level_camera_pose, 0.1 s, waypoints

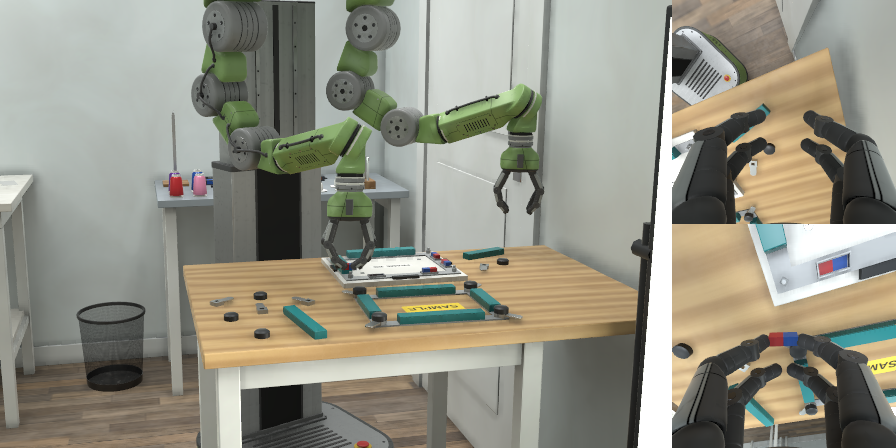R 27 442 1720, -1 99 -12, 100 1 -3, 28, tips 18 -22 146, 18 22 146, -18 10 143, -18 -10 143. L 444 393 2080, 0 100 0, 98 0 -17, 41, tips 19 29 147, 18 -28 147, -18 -28 146, -18 29 146. Base. Camera 509, 0 20 98, 100 0 0
R507611680499599488600501497028t500500500i500500500m500500500r500500500 L611598770500600500598500483041t500500500i500500500m500500500r500500500 B500500500

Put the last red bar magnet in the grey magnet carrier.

R521613697502599489598500521012t500503499i500496499m500507503r500493503 L611598770500600500599500483042
